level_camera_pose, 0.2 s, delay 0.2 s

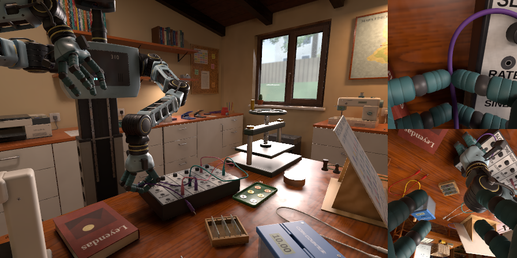R -279 -11 573, 43 90 -7, 16 0 99, 47, tips 19 -32 131, 19 31 131, -19 32 131, -19 -32 131. L -172 320 622, 0 100 0, 80 0 61, 0, tips 19 6 110, 19 -9 110, -19 -6 110, -19 5 110. Base. Camera 1135, 0 18 98, 100 1 0
R430497393543590493516500599047t500500500i500500500m500500500r500500500 L457580406500600500580500561000t500500500i500500500m500500500r500500500 B500500500

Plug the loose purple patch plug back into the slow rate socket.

Rm500501500r500499500 L458573405500600500580500561000t500485485i500521479m500521478r500480478
